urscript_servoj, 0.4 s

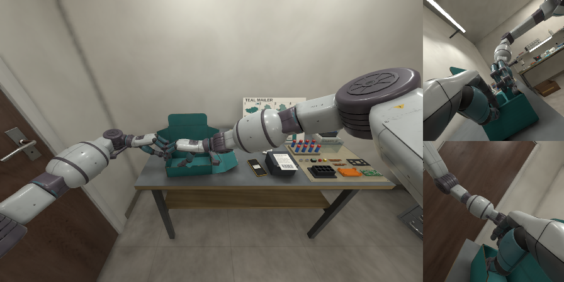R joints 131 21 -129 89 49 30 43, 740 178 100, 4 62 -78, 7 78 62, 44, tips 21 24 153, 30 92 155, 6 84 153. L joints 82 46 -48 68 141 -73 -86, 806 233 92, 5 -68 -73, -6 73 -68, 0, tips 21 -43 154, 30 -61 152, 6 -63 153. Torso joints 390. Base. Head 0 34. Camera 239 0 558, 83 0 -57, 0 -100 0
servoj([2.2829, 0.3608, -2.2590, 1.5514, 0.8601, 0.5244, 0.7574]) # right
rq_move(160) # right
set_thumb([0.021, 0.024, 0.153]) # right
set_index([0.030, 0.092, 0.155]) # right
set_middle([0.006, 0.084, 0.153]) # right
servoj([1.4301, 0.8001, -0.8442, 1.1944, 2.4608, -1.2745, -1.5012]) # left
rq_move(255) # left
set_thumb([0.021, -0.043, 0.154]) # left
set_index([0.030, -0.061, 0.152]) # left
set_middle([0.006, -0.063, 0.153]) # left
set_torso([0.390])
set_base([0.000, 0.000, 0.0000])
set_head([-0.0011, 0.6008])

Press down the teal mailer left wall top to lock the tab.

servoj([2.2813, 0.3598, -2.2610, 1.5501, 0.8592, 0.5253, 0.7584]) # right
rq_move(149) # right
set_thumb([0.022, 0.022, 0.153]) # right
set_middle([0.006, 0.093, 0.155]) # right
servoj([1.4297, 0.8030, -0.8427, 1.1944, 2.4598, -1.2757, -1.4997]) # left
set_thumb([0.022, -0.049, 0.152]) # left
set_index([0.030, -0.068, 0.154]) # left
set_middle([0.006, -0.065, 0.152]) # left
set_head([-0.0040, 0.6013])
